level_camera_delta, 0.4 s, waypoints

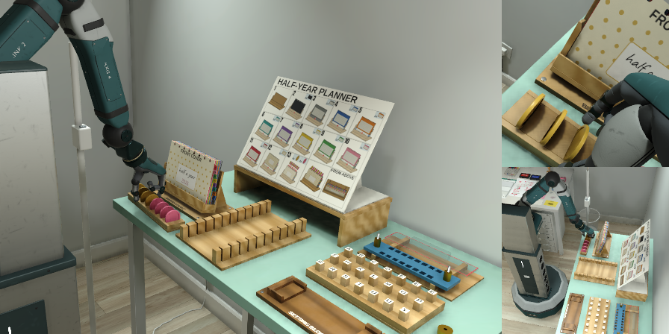R -265 567 1282, -15 99 7, 80 8 59, 35, tips 15 13 124, 15 81 125, 6 44 74. Base. Camera 603, 2 34 94, 100 -5 0

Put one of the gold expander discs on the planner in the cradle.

R500500500500500500490t500507500i500493500m500500500 B500500500
